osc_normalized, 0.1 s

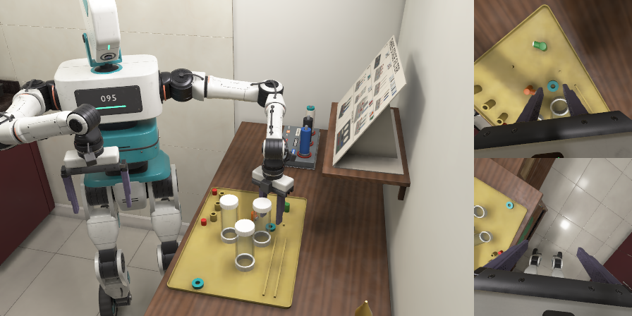R 508 -15 252, 0 0 -100, 0 -100 0, 128. L 412 484 56, 0 0 -100, 75 66 0, 51. Base. Camera 1506 192 985, -84 14 -53, 17 99 -1

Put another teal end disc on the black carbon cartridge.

[0.000, 0.000, 0.000, 0.000, 0.000, 0.000, -1.00, -0.001, -0.002, -0.065, 0.000, 0.000, 0.000, 0.20, 0.000, 0.000, 0.000]
